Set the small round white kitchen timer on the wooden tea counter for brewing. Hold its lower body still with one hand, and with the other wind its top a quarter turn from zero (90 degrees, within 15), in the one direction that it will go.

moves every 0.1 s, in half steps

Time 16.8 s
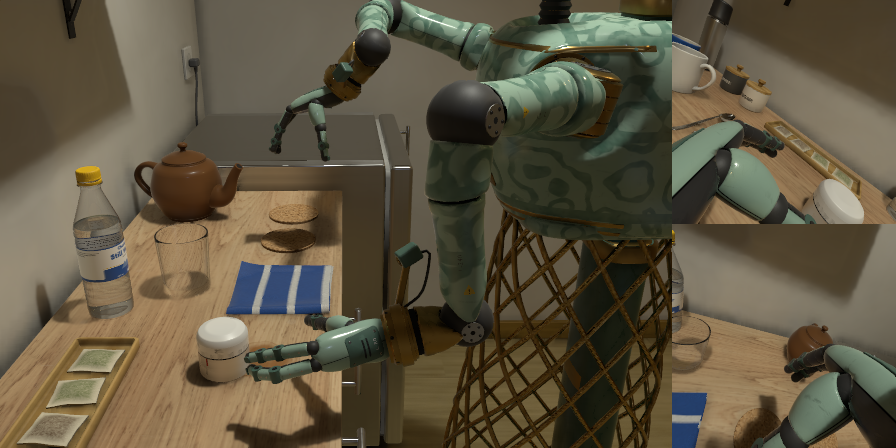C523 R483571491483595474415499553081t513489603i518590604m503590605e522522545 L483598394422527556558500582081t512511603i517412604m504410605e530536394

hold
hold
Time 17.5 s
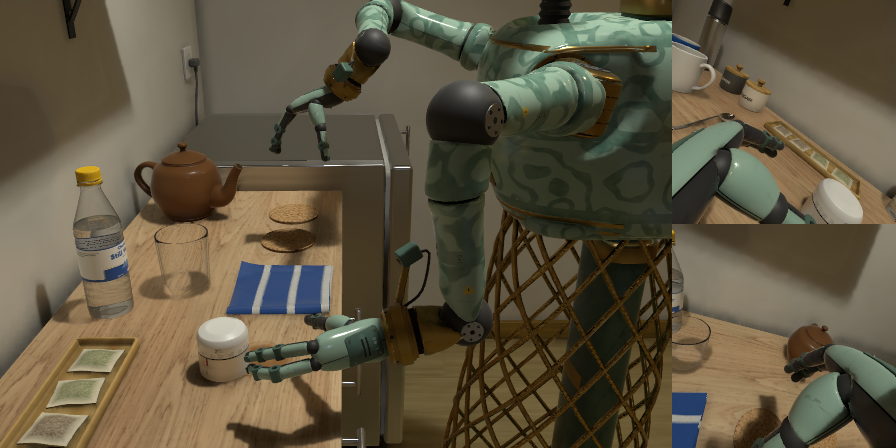C523 R483571491483595474415499553081t513489603i518590604m503590605e522522545 L483598394422527556558500582081t512511603i517412604m504410605e530536394

done
